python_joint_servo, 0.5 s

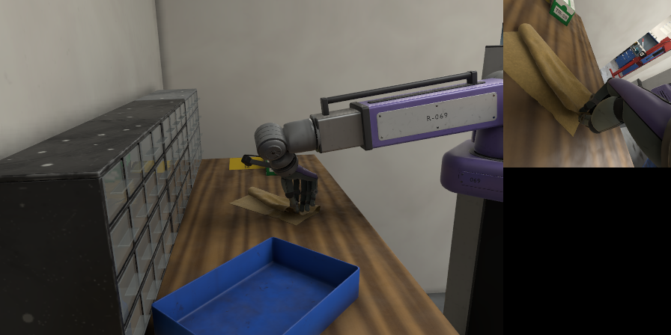R joints 45 82 76 -29 -109 123, 320 -404 39, -5 8 -100, -99 -12 4, 0, tips 15 40 123, 22 51 120, 5 49 124, -12 48 120, -28 50 106. Torso joints 673. Camera 1093 163 423, -70 -66 -28, -68 73 -3
arm.servo_j([0.789, 1.432, 0.076, -0.507, -1.908, 2.152])
arm.gripper.move(0.000)
arm.move_thumb(0.015, 0.040, 0.123)
arm.move_index(0.022, 0.051, 0.120)
arm.move_middle(0.005, 0.049, 0.124)
arm.move_ring(-0.012, 0.048, 0.120)
arm.move_little(-0.028, 0.050, 0.106)
torso.move(0.673)

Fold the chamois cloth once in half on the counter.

arm.servo_j([0.772, 1.410, 0.086, -0.494, -1.897, 2.181])
arm.move_thumb(0.017, 0.060, 0.115)
arm.move_index(0.020, 0.041, 0.116)
arm.move_middle(0.004, 0.044, 0.121)
